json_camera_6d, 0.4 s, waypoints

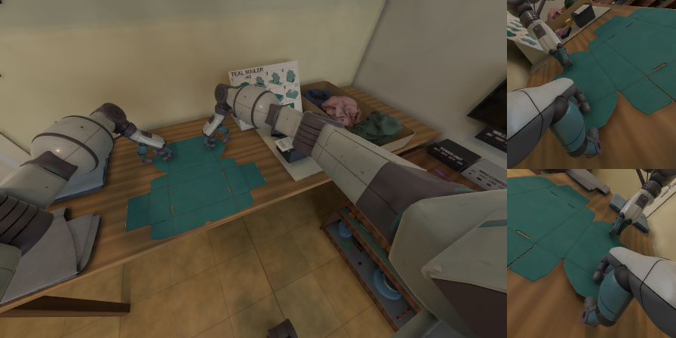R -179 -129 881, 15 60 78, -91 39 -12, 23, tips 24 27 134, 25 87 135, 8 54 93. L -451 -39 805, -15 70 70, -91 19 -38, 23, tips 24 -27 134, 25 -87 135, 8 -54 93. Base. Camera 592, 0 -65 -76
{"right": {"position": [-0.179, -0.129, 0.881], "rotation": [0.380, 0.696, -0.609, -0.913, 0.389, -0.125], "gripper": 0.023, "thumb": [0.024, 0.027, 0.134], "index": [0.025, 0.087, 0.135], "middle": [0.008, 0.054, 0.093]}, "left": {"position": [-0.451, -0.039, 0.805], "rotation": [0.396, 0.686, -0.610, -0.907, 0.186, -0.379], "gripper": 0.023, "thumb": [0.024, -0.027, 0.134], "index": [0.025, -0.087, 0.135], "middle": [0.008, -0.054, 0.093]}, "base": [0.000, 0.000, 0.000]}

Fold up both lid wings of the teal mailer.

{"right": {"position": [-0.186, -0.133, 0.873], "rotation": [0.381, 0.700, -0.604, -0.916, 0.375, -0.142], "gripper": 0.010, "thumb": [0.024, 0.030, 0.133], "index": [0.025, 0.087, 0.135], "middle": [0.008, 0.055, 0.093]}, "left": {"position": [-0.444, -0.048, 0.801], "rotation": [0.387, 0.688, -0.614, -0.914, 0.197, -0.355], "gripper": 0.009, "thumb": [0.024, -0.037, 0.129], "index": [0.025, -0.088, 0.135], "middle": [0.008, -0.054, 0.094]}, "base": [0.000, 0.000, 0.000]}
